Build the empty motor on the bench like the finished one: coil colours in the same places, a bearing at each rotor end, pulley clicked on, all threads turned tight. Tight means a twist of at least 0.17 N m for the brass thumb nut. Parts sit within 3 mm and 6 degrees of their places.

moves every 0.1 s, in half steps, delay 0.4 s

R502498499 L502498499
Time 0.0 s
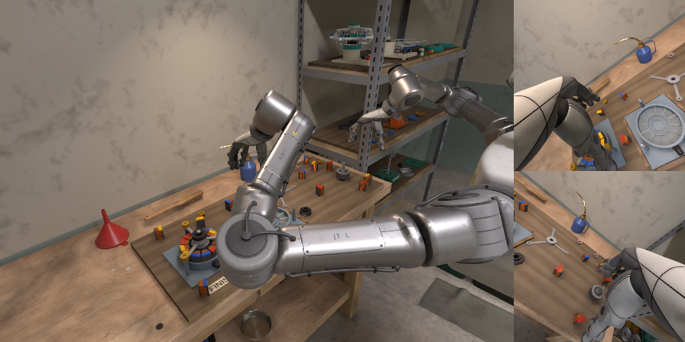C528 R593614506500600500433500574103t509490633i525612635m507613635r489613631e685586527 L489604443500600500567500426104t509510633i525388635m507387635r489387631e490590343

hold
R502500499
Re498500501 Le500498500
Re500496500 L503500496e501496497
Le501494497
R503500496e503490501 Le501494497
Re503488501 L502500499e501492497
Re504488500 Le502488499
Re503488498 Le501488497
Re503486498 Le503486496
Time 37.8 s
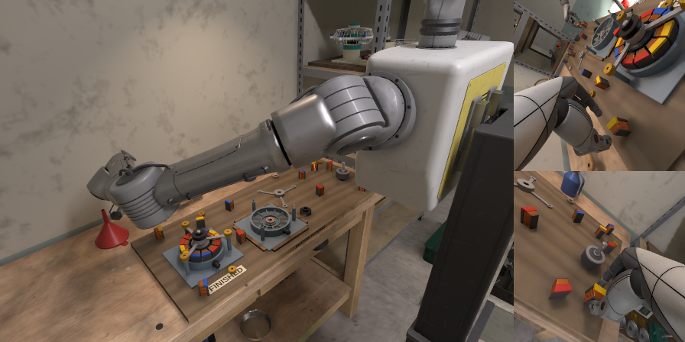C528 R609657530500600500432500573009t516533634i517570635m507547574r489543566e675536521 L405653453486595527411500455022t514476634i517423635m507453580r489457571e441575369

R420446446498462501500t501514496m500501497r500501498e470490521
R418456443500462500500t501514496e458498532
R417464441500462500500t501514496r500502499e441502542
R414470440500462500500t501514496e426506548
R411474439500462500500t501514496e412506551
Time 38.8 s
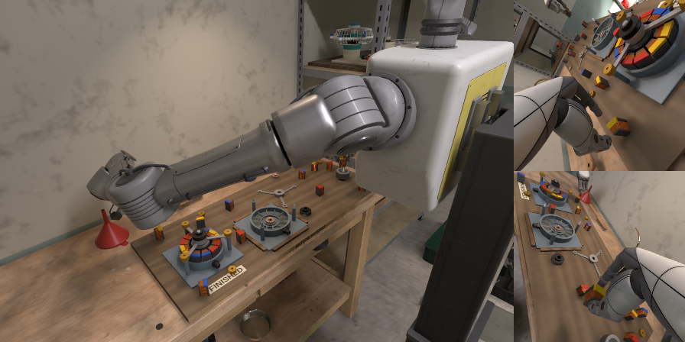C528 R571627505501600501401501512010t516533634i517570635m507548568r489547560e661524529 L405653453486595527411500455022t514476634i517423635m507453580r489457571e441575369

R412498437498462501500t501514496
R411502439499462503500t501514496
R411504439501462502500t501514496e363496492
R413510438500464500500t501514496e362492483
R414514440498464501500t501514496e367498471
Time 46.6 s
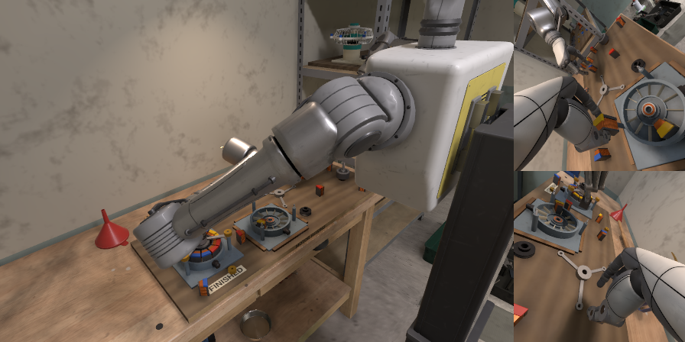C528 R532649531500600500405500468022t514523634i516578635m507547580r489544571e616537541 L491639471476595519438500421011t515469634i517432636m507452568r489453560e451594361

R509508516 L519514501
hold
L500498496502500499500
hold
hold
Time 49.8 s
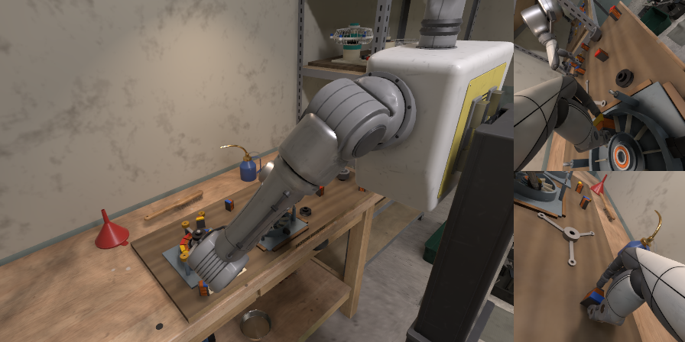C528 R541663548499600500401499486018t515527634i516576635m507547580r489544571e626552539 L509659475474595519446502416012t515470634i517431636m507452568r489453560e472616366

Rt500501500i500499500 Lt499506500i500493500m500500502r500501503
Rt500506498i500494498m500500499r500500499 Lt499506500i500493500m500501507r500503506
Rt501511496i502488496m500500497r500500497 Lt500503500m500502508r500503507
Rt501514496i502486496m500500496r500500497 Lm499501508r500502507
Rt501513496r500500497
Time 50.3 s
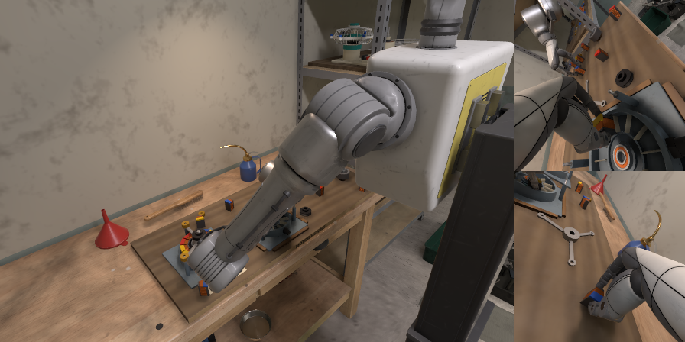C528 R541663548499600500401499486011t515531635i516570636m507547580r489544571e626552539 L509659475474595519447502416016t515472634i517428636m507452568r489453560e472616366

R499494494500498500500t501514496m500500497r500500497 Lr500500503
R495480487500492500500t501514496m500500497r500500497 L501488497m500499502
R488466475500484500500t501513497m500500497r500501497 L500476496r500500501
R475458450502470499500t501513497m500500497r500501497 L496464493499502498500
R462460427502458499500t501513497m500500497r500501497 L490456490498506497500
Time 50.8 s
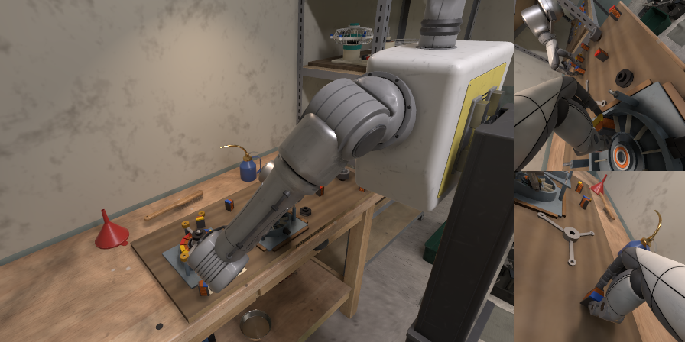C528 R541663548499600500401499486010t516532634i517569635m507547576r489544567e626552539 L509659475474595519447502416023t514477634i517422636m506454579r489457570e472616366

R454462413499454498500t501513496m500500497r500501497 L474460478496512493500
R453466412499454498500t501513496m500501497 L460470465492516490500
R455470411500452500500t501513496i502487496r500501498 L452482455491518489500
R455474411500452500500t501513496m500501498r500501499 L451488454490518490500
R456476408499452498500t501513497m500501499 L451492454491518491500
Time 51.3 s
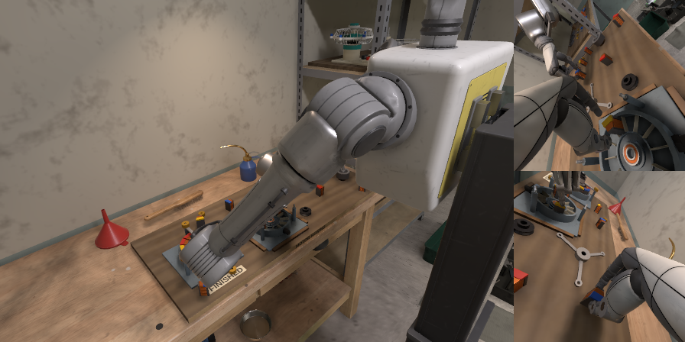C528 R534655537499600501407499462010t516532634i517569635m507547571r489545562e619544541 L508651474476595519444502417023t514477634i517422636m507453580r489457571e468613367

R454476409499452498500t501513497 L451494454491518491500
R455480411500452500500t501513496 L450498455490520490500
R455482411500452500500t501513496 L450502455488520491500
R455484411499454498500t501513496 L451506456489518492500
R455486411499454498500t501513496 L452508455489518492500
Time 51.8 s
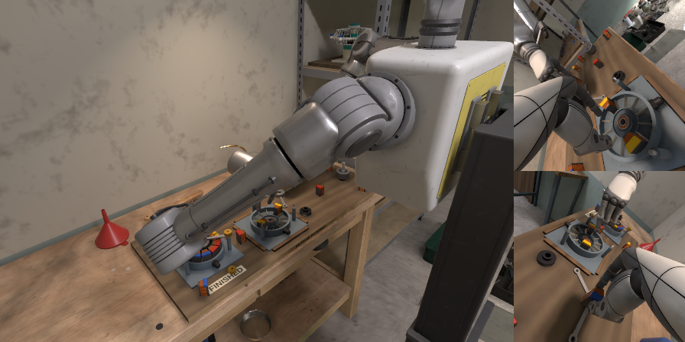C528 R522648513500600500432500426010t516532634i517569635m507548568r489546560e598535539 L496648462486598514431501427023t514477634i517422636m507453580r489457571e452595359

R456492412500454500500t501513496 L455512456489518492500
R459496418498456501500t501513496 L458514461489518492500
R468504433498464501500t501513497 L468516472490514494500
R478510453500474500500t501513497 L481518483492510498500
R491506475500488500500t501513497 L493512492
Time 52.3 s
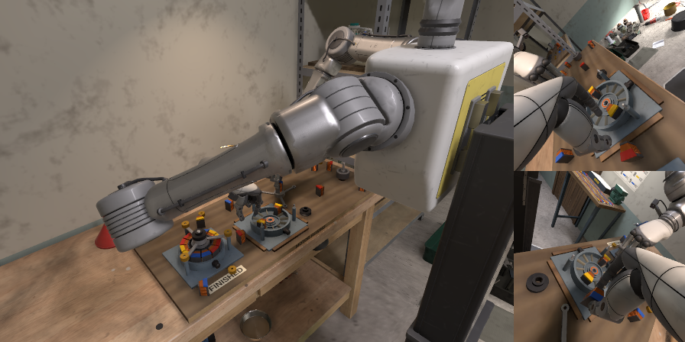C528 R509645490500600501470501405010t516532634i517569635m507549568r489546560e573531531 L483649450496600507420500441023t514477634i517422636m507453580r489457571e442576354

Rt501513496 L501502497497502499500
Rt501513496
Rt501513496 L504498500
Rt501513496
Rt501513496
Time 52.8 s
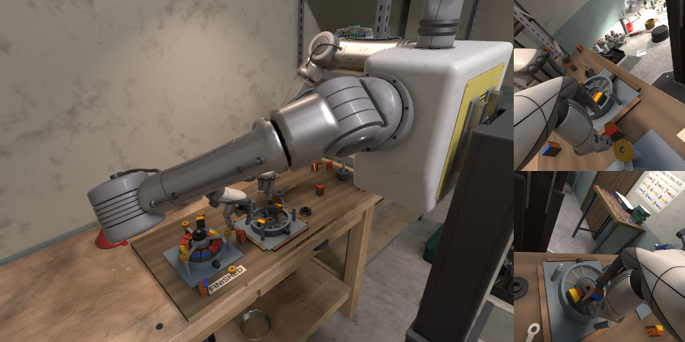C528 R502646477500600500494500400010t516532634i517569635m507549568r489546560e557534520 L476654445500600501414500448023t514477634i517422636m507453580r489457571e440571354

R503498501t501513496
Rt501513497 L505498502
R505498502t501513497
Rt501513497 L504498500
Rt501513496
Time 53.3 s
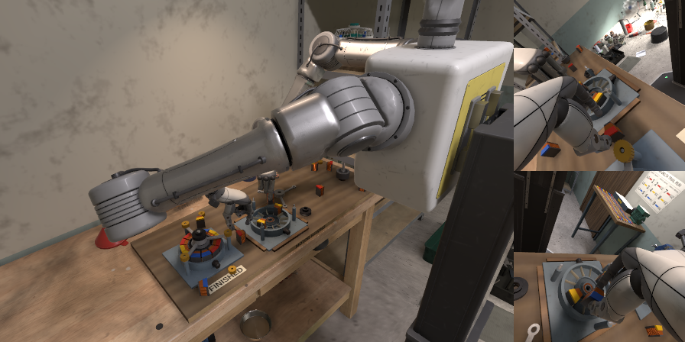C528 R502646477500600500494500400010t516532634i517569635m507549568r489546560e557534521 L476653445500600500414500449023t514477634i517422636m507453580r489457571e440571354

Rt501513496
R502502499500498500500t501513496
R503508498498496501500t501513496
R503516498498496501500t501513496
R504524500t501513496
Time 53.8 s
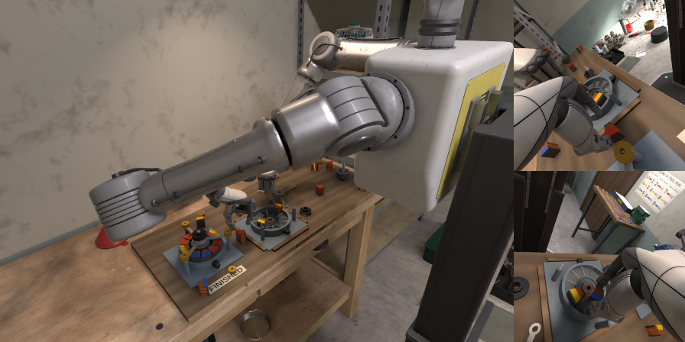C528 R503646477500600500494500400010t516532634i517569635m507549568r489546560e558534521 L477653445500600500414500449023t514477634i517422636m507453580r489457571e440571354

R504532500t501513497
R504536500t501513497
R503536501t501513497
R502532499t501513496
R502522499t501513496
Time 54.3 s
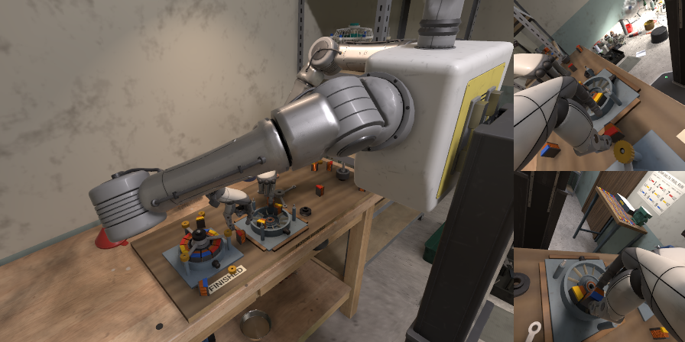C528 R503651477500600499496499400010t516532634i517569635m507549568r489546560e557538520 L477654445500600500414500449023t514477634i517422636m507453580r489457571e440571354

R504508500t501513496
R504500500t501513496
Rt501513496
Rt501513497
Rt500507498i501493498
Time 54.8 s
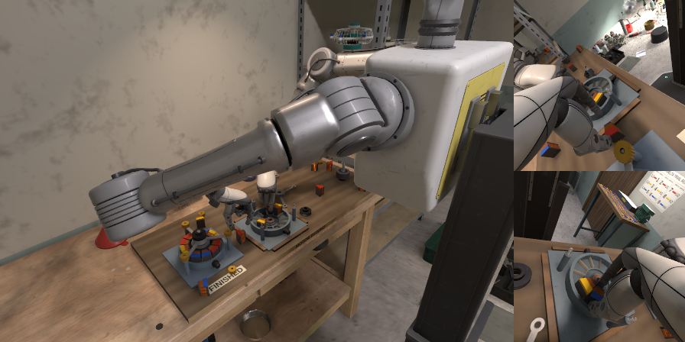C528 R502659477500600499496499400010t516532634i517569635m507549568r489546560e556546519 L477654445500600500414500449023t514477634i517422636m507453580r489457571e440571354

Rt500501500i500500501
Rt500499500i500501500
hold
Rt500499500i500500499
Rt500499500i500501500
Rt499495500i500505500m500500501
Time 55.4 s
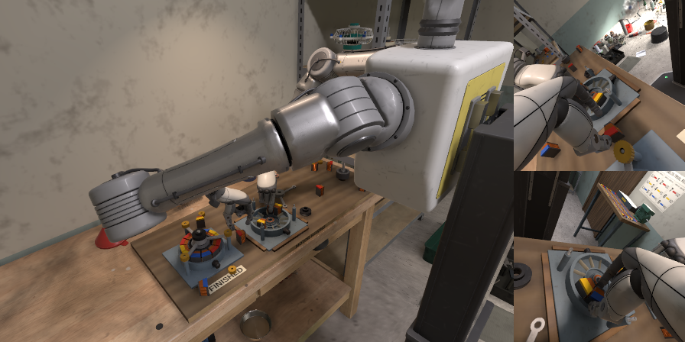C528 R503659477500600499496499400012t515531634i517571636m507549568r489546560e556546519 L477654445500600500414500449023t514477634i517422636m507453580r489457571e440571354

Rt499494500i500506500m500499506r500498505
Rm500498508r500499506
Rm500498508r500499507
R503490501m500500506r500499506
R504474500
R514460513500508500500m500500502r500499503
R531454535500524500500m500500502
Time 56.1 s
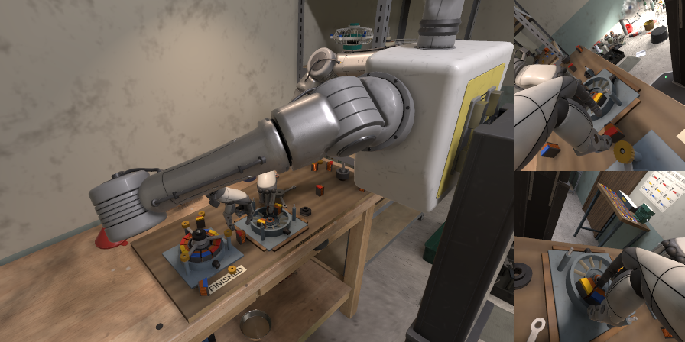C528 R503659477500600499496499400021t514525634i517577635m507547573r489545564e556546519 L477653445500600500414500449023t514477634i517422636m507453580r489457571e440571354

R551460559500536500500
R564474574500544500500
R570486580500548500500
R571492582498548501500
R570494580500548500500
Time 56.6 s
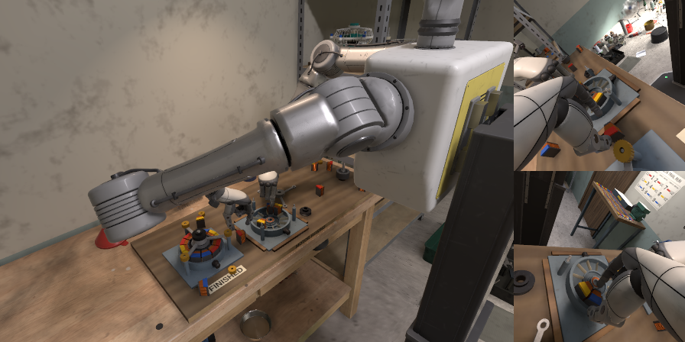C528 R505652480500600500488500401022t514524634i517577635m507547580r489543571e561539523 L476654445500600500414500449023t514477634i517422636m507453580r489457571e440571354

R570494580500548500500
R568496581500548500500
R568498581500548500500
R568498581500548500500
R568500581500548500500
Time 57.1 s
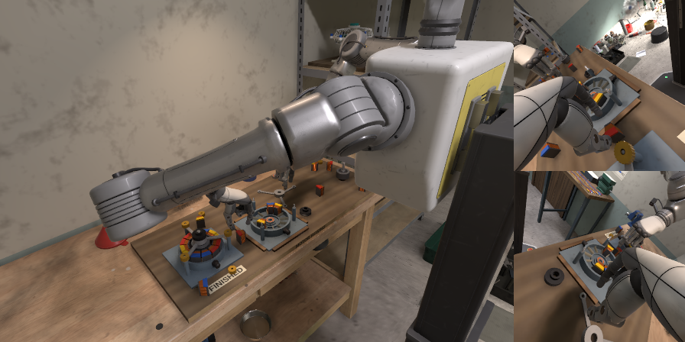C528 R522648501499600500448499415022t514524634i517577635m507547580r489543571e590535537 L477653445500600500414500449023t514477634i517422636m507453580r489457571e440571354

R568500581500546500500
R567502580502546499500
R567502580502548499500
R567504580500548500500
R567506580500548500500
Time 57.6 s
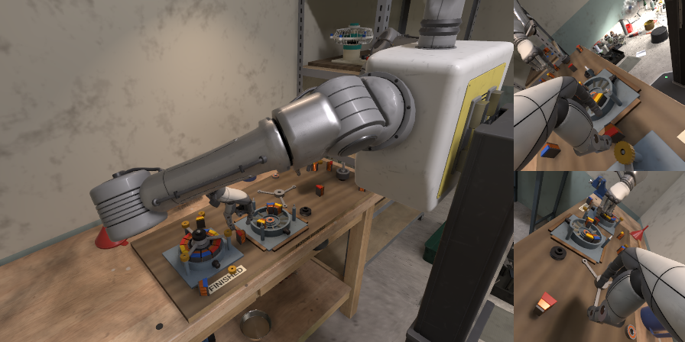C528 R540648523499600499416499446022t514524634i517577635m507547580r489543571e620535541 L477653445500600500414500449023t514477634i517422636m507453580r489457571e440571354

R567506580503548501500
R566508578503548501500
R565512576502548499500
R555514566502542499500
R542516550501532502500
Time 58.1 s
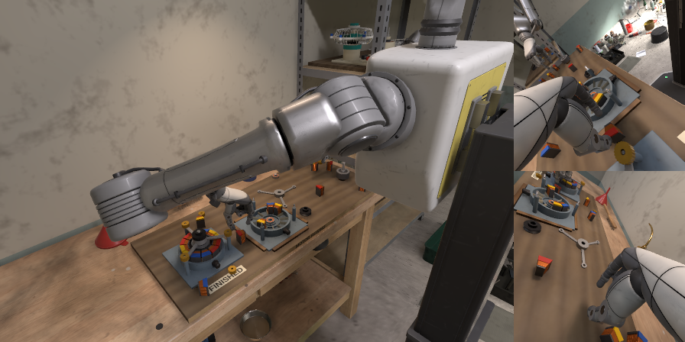C528 R558649545500600499401500488022t514524634i517577635m507547580r489543571e643538537 L477653445500600500414500449023t514477634i517422636m507453580r489457571e440571354

R524514530501520502500
R510506510
R500500500502502499500
hold
hold
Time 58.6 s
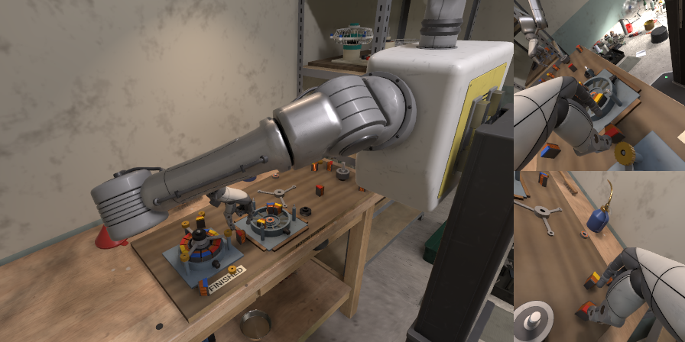C528 R574653564499600499404500527022t514524634i517577635m507547580r489543571e658544532 L477653445500600500414500449023t514477634i517422636m507453580r489457571e440571354

R501510493502500499500
R502524492502502499500
R502538492
R503544496
R501530497
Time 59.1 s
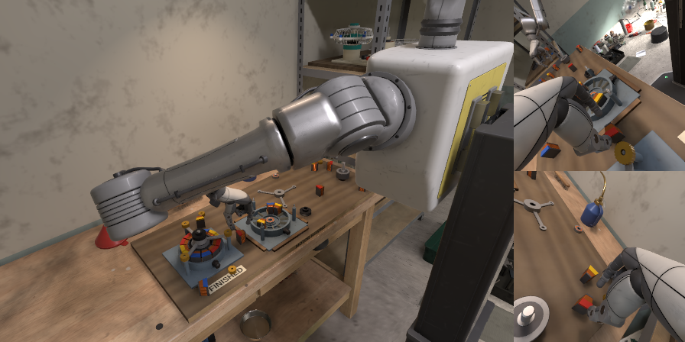C528 R575654566500600500405500531022t514524634i517577635m507547580r489543571e659546531 L477653445500600500414500449023t514477634i517422636m507453580r489457571e440571354

R501510497
hold
hold
hold
hold
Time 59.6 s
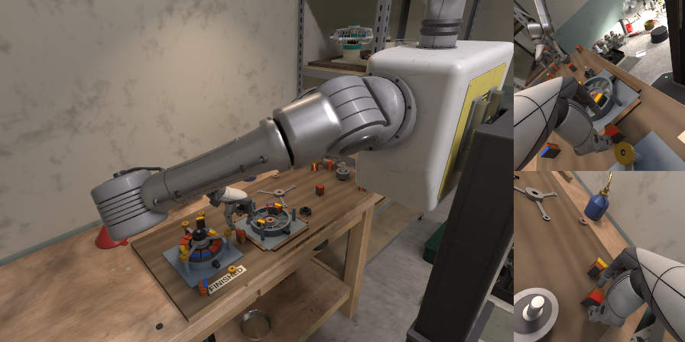C528 R575663565500600500405500531022t514524634i517577635m507547580r489543571e658554530 L477653445500600500414500449023t514477634i517422636m507453580r489457571e440571354

R499498498
R498498497
hold
hold
hold
Rt500503500i499497500
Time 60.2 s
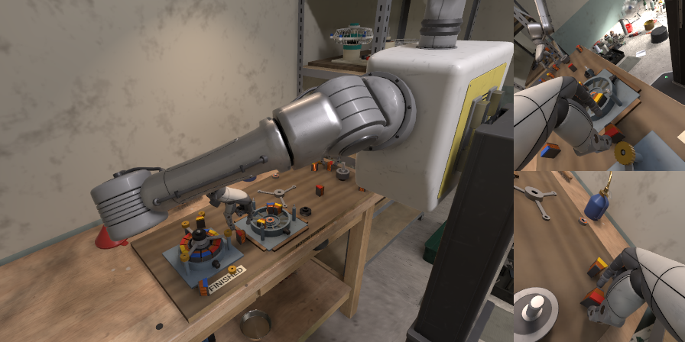C528 R575663565500600500405500531022t514524634i517577635m507547580r489543571e659554530 L477653445500600500414500449023t514477634i517422636m507453580r489457571e440571354

Rt501504500i500496500
Rt501504500i500496500
Rt501503500i500495500
Rt501503500i500496500
Rt501503500i500495500
Rt500503500i500495500
Rt500498500i500495500
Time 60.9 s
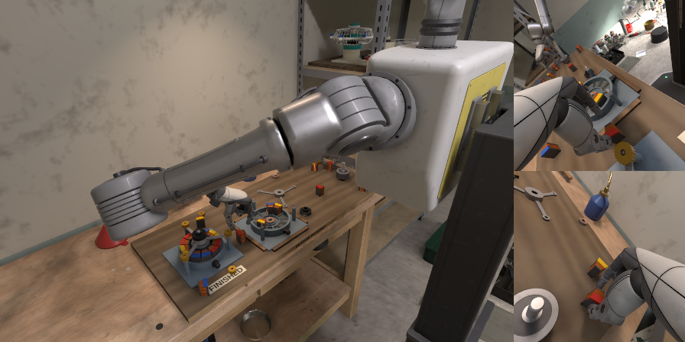C528 R575663565500600500405500531017t515527634i517574635m507547580r489543571e658555530 L477653445500600500414500449023t514477634i517422636m507453580r489457571e440571354

Rt500504499i500496499m500500499
Rt501510498i501492497m500500497r500500497
Rt501516496i502488496m500500496
Rt501515496r500500497
R500484496t501515496i502487496m500500497r500500497
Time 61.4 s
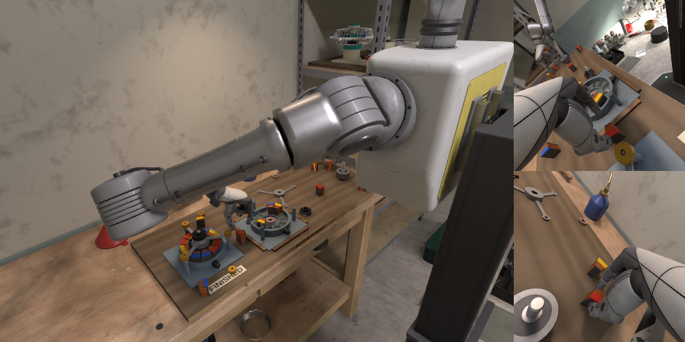C528 R575663565500600500405500531012t515529634i516569636m507547580r489543571e658554530 L477653445500600500414500449023t514477634i517422636m507453580r489457571e440571354

R500462496t501514496m500500497r500500497
R497434490500498500500t501514497m500500497r500500497
R489408481500496500500t501514497m500500497r500501497
R481398465500494500500t501514496m500500497r500501497
R473400451500494500500t501514496m500500497r500501497
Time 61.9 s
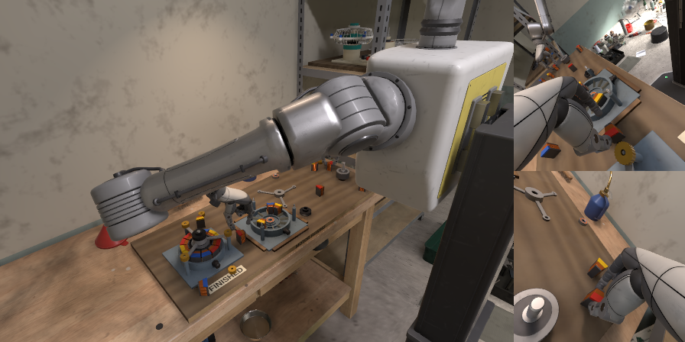C528 R575662565500600500405500531010t515531634i517568635m507547576r489543567e659554530 L477653445500600500414500449023t514477634i517422636m507453580r489457571e440571354

R466408439500494500500t501514496m500500497r500501498
R461420430499494498500t501514496m500501497r500501498
R456432421497494499500t501514496r500502499
R451442415498494501500t501514496e478468505
R450452409500494500500t500514496e469478510
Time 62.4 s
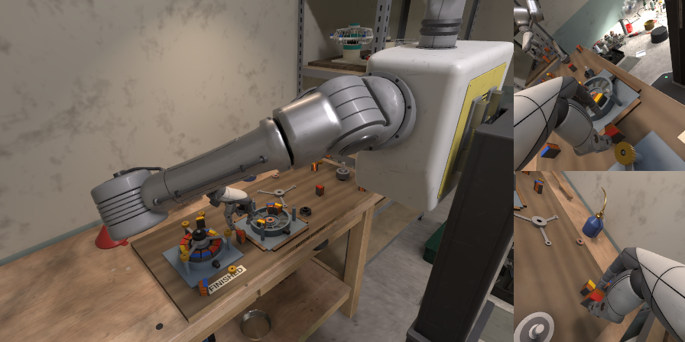C528 R571640559500600501404499528010t515531634i516568635m507547571r489544562e660534531 L477653445500600500414500449023t514477634i517422636m507453580r489457571e440571354

R446460407500494500500t500514496
R445470405500494500500t500514496
R444476403500494500500t500514496
R444482403498494501500t500514496
R444490403498494501500t500514496e425522526
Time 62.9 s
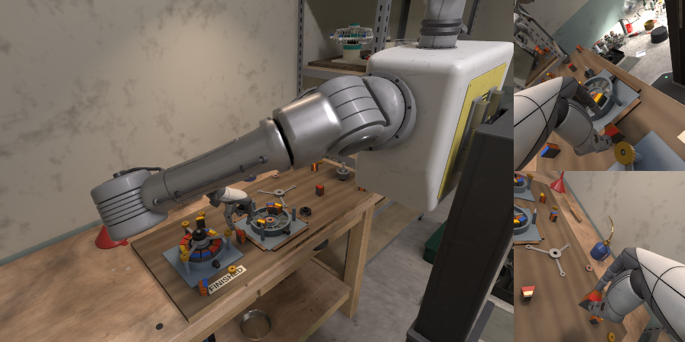C528 R559623538500600501403500523011t515531634i516568635m507548568r489547561e657523531 L477653445500600500414500449023t514477634i517422636m507453580r489457571e440571354

R444498403498494501500t500514496e412522526
R444502403500494500500t500514496e403532524
R446508402500494500500t500514496e398546518
R447518404500494500500t500514496e391548514
R448524406500494500500t500514496e384554505
